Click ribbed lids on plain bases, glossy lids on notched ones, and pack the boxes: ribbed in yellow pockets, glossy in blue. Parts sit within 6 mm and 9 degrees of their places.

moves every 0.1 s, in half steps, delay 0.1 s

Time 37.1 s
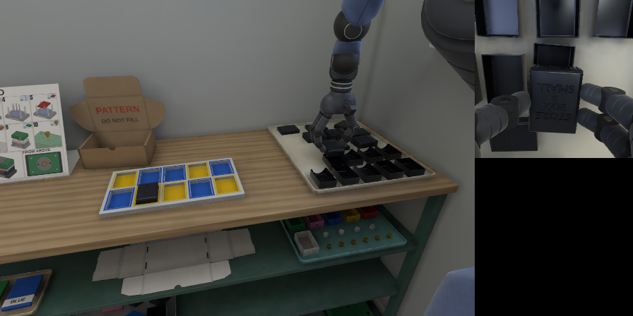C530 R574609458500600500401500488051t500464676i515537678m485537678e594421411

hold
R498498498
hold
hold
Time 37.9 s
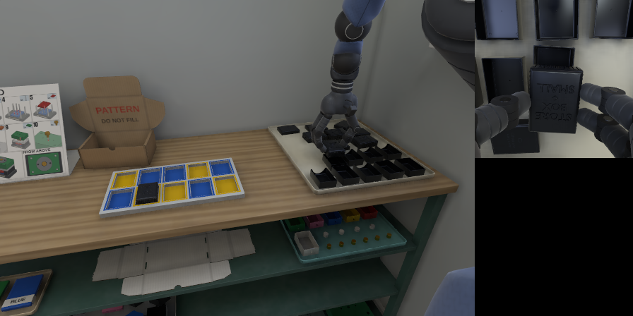C530 R574609458500600500401500489051t500464676i515537678m485537678e593421411

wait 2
R503496496e482504509
R505494495e474500509
R503494496e480502510
hold
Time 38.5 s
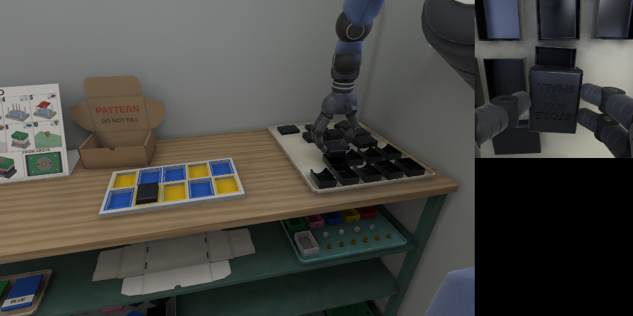C530 R575608457500600500401500489051t500464676i515537678m485537678e591420411

R500498498
hold
hold
hold
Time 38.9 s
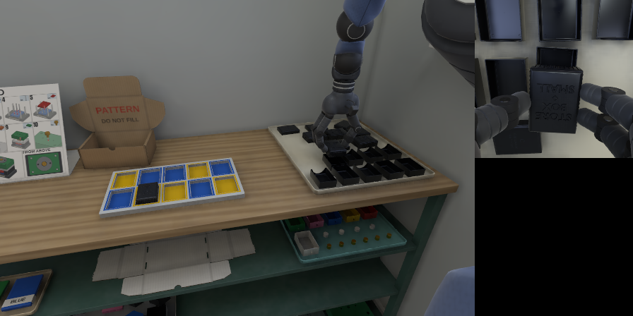C530 R575608457500600500401500489051t500464676i515537678m485537678e590420411

R506500479506500511500e515502495
R514504462512500523500e535500487
R514504460512498523500e535502489
R510502471509498516500e521508498
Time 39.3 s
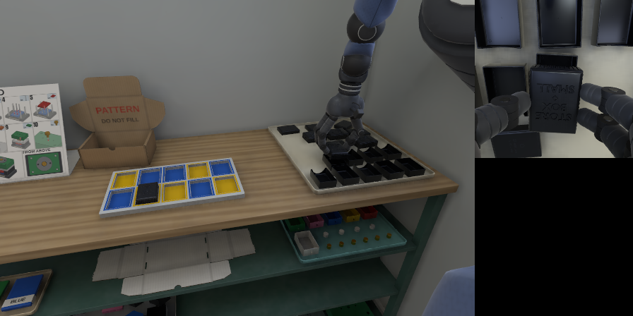C530 R576609454492600504401493489051t500464676i515537678m485537678e594419409

R503506486e498512512
R496510497502500502500e478514520
R492506498e465512522
R489500496500500498500e458506518
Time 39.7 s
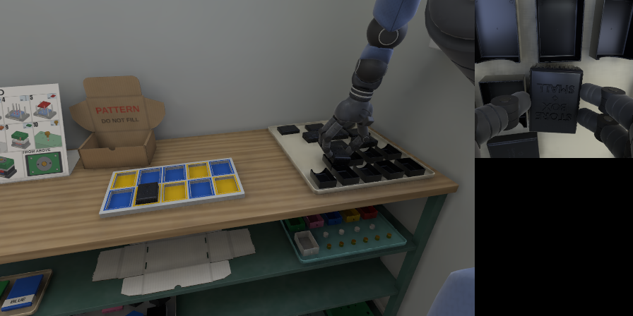C530 R577611451485598508402486487051t500464676i515537678m485537678e594419409

R485498495503502486500e428502522
R484502497503504474500e405502528
R487502504502502478500e416506524
R492502509500500490500e443512519
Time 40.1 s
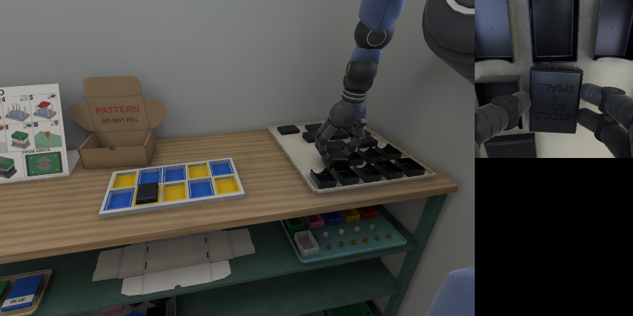C530 R575612451495599510401496489051t500464676i515537678m485537678e580418412

R498504510489500496500e464518519
R500504510480500498500e473524521
R499502506486500499500
hold
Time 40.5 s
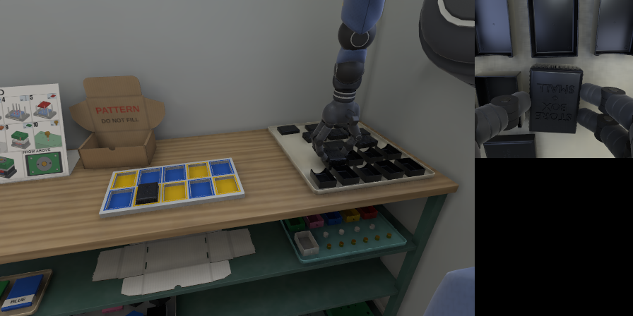C530 R574613453500600502401500489051t500464676i515537678m485537678e571420415

hold
hold
hold
R500498500
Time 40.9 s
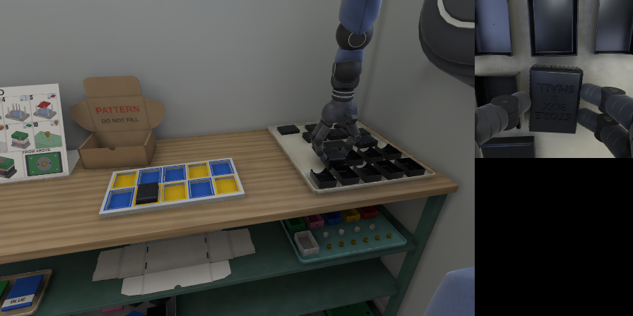C530 R574613453500600500401500489051t500464676i515537678m485537678e571421416

R502500500
hold
hold
hold
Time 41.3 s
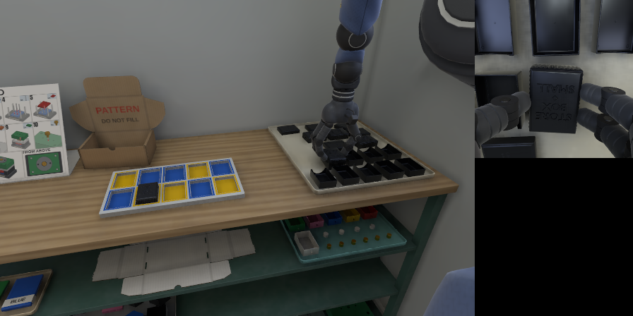C530 R575614453500600500401500489051t500464676i515537678m485537678e571421416

R493498496
R484500497
R480500496
R482500496
R491504496
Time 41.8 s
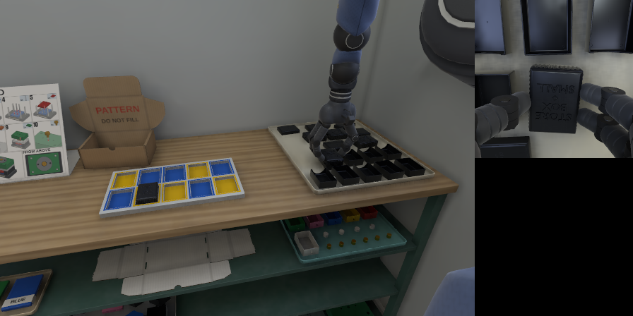C530 R572614453500600500401500489051t500464676i515537678m485537678e570421416

R496510497
R498512498
R500514498
R500516498
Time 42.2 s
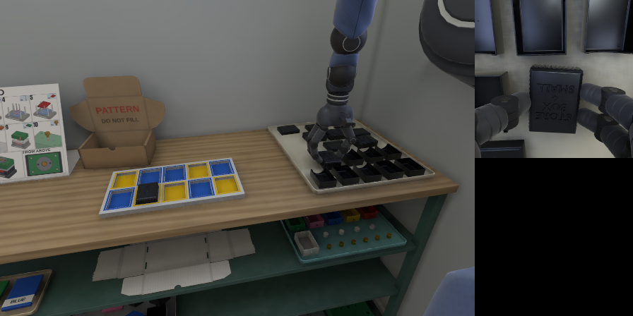C530 R571616453500600500401500489051t500464676i515537678m485537678e569423418

R498518498
R498516498
R498512498
R498498498
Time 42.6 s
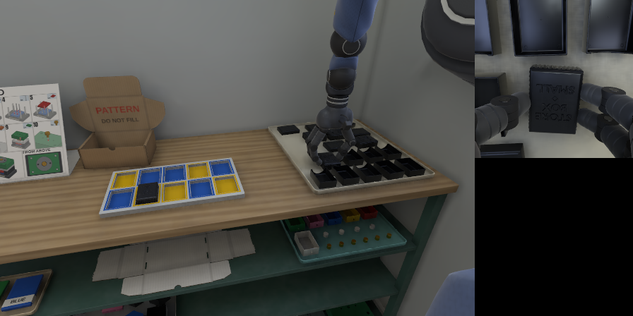C530 R571618453500600501401500489050t500464676i515537678m485537677e569425419

R499480496
R501460496
R497444495
R477448491
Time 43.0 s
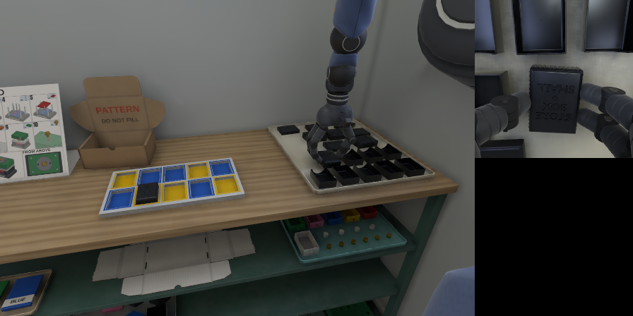C530 R571615453500600500401500489051t500464676i515537678m485537678e570421416

R459462490
R466480495
hold
hold
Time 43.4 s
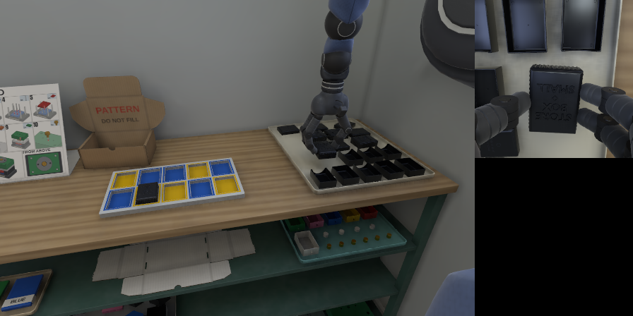C530 R565606452500600501401500489051t500464676i515537678m485537678e568415412

R500498498
hold
hold
R499496496
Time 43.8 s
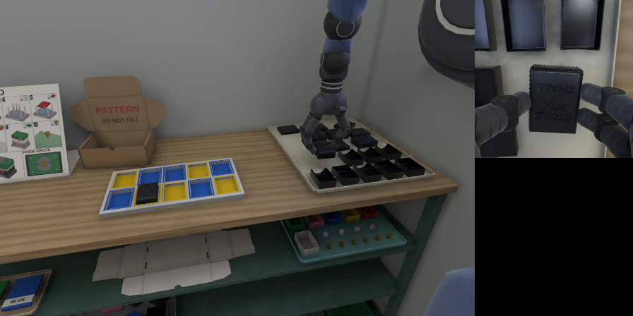C530 R565607452500600500401500489051t500464676i515537678m485537678e568415412

hold
hold
hold
R469494494
R433492489498498500500
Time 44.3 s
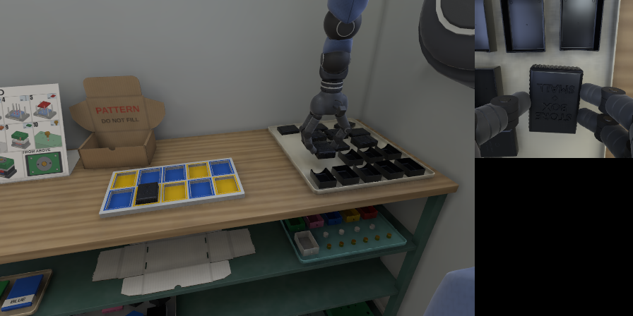C530 R565607452500600500401500489051t500464676i515537678m485537678e568415412

R399490486
R381488482
R371488480500498500500
R371490480
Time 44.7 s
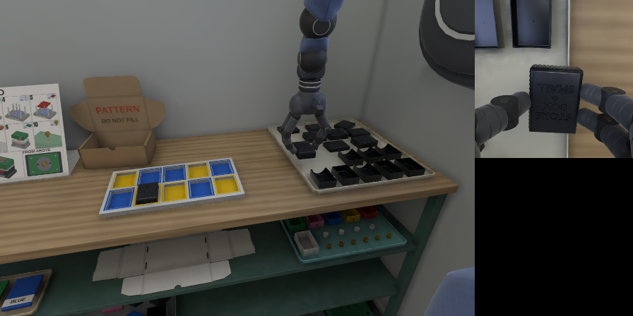C530 R545605450500600499401500488051t500464676i515537678m485537678e561414411

R369492482
R371494482502498502500
R371494482502496502500
R373494483
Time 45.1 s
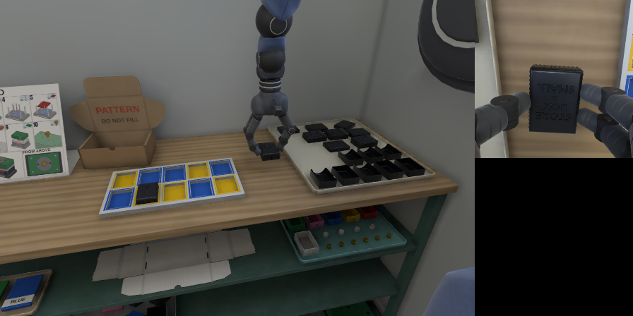C530 R517604446500600500401500487051t500464676i515537678m485537678e552415413

R371496482500498500500
R371498482e440538523
R373500481500498502500e438542522
R373500481500498502500
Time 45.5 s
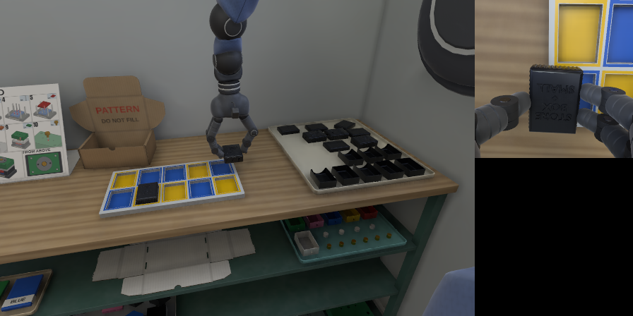C530 R489603443501600500401501485051t500464676i515537678m485537678e541421416

R373500483500498502500
R373502483500498502500
R373504483e433560521
R373504483502498502500
